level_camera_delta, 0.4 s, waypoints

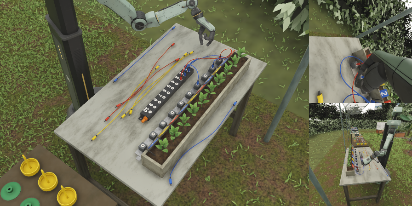R 324 1346 1594, -12 90 -42, 95 -1 -30, 8, tips 19 37 149, 21 75 150, 8 53 90, -13 48 79. Base. Camera 2270, 0 77 63, 100 0 0

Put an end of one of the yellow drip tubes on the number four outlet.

R483510509474446501501t500500500i500500500m500500500r500500499 B500500500
